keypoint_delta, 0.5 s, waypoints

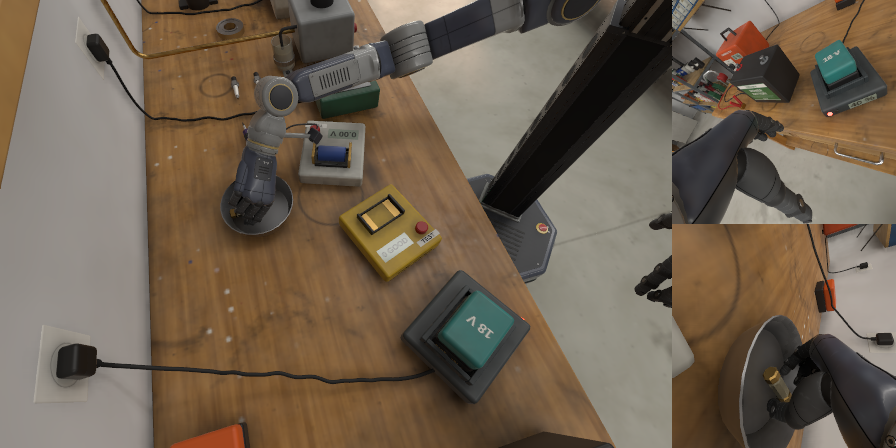R -193 608 345, -56 82 -12, 21 0 -98, 21, tips 15 21 124, 16 72 125, 7 43 74, -10 40 66, -22 39 59. L 452 455 178, 0 100 0, 49 0 87, 96, tips 15 12 123, 21 -106 124, 4 -106 125, -13 -107 122, -28 -104 102. Camera 627, -1 89 45, 100 1 0

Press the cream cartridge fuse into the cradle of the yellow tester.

R500500501502501493499501505t500504500i500496500m500501499r500500500l500500499 L500500500500500500500500500
